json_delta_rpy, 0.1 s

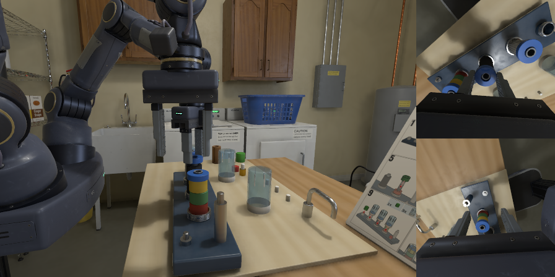R 371 -302 204, 0 0 -100, -95 30 0, 63. L 422 -140 147, 0 -1 -100, 69 73 0, 43. Base. Camera 315 -646 280, 27 95 -17, 96 -27 0

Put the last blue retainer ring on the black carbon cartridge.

{"left": {"grip": 0.30}}
